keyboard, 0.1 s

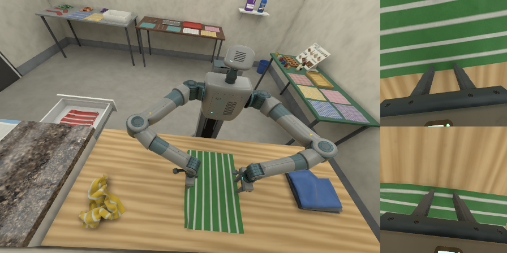R 84 923 290, 0 100 0, 6 0 100, 55. L 408 924 272, 0 100 0, 6 0 100, 56. Base. Camera 1752, 8 77 63, 99 -11 0

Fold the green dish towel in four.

R> a1 f3 L> f3 s1
